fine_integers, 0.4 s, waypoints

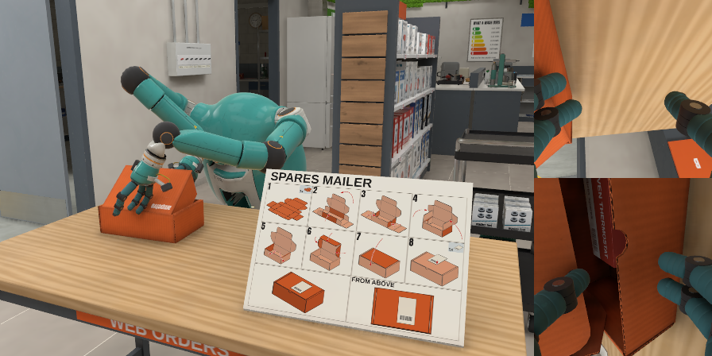R 445 1 86, 81 11 -58, -58 -6 -81, 53, tips 0 -35 146, 12 35 146, -12 35 147. L 676 22 106, 26 -44 -86, 96 21 19, 71, tips 0 42 145, 12 -51 146, -12 -41 147. Base. Camera 1609 985 501, -85 -48 -24, -49 87 -1
44547,127,8644,-17276,15267,-7709,5326,0,-3519,14565,1151,3509,14638,-1152,3525,14664,67578,2192,10615,16944,19987,-2326,7063,0,4170,14530,1151,-5117,14618,-1152,-4089,14692,0,0,0

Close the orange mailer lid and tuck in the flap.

44495,153,8760,-17273,15271,-7715,5548,0,-3692,14584,1152,3584,14639,-1151,3592,14665,64323,1803,14392,16923,19973,-2280,6662,0,4182,14529,1152,-4179,14617,-1151,-4119,14694,1,1,0
